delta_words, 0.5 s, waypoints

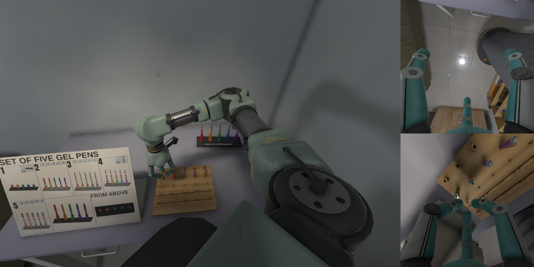R -154 561 380, 1 100 0, 36 0 -93, 20, tips 0 -18 146, 16 9 146, -15 9 147. L -426 298 -37, 0 100 0, 71 0 70, 142, tips 0 82 147, 71 -41 147, -71 -41 147. Base. Head -45 42. Camera 668, 0 67 74, 100 0 0

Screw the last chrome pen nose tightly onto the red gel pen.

R left 13 down 25 near 18 ccw 17 close 1t500500500i499500500m501501499 L right 0 tipaway 0 B500500500
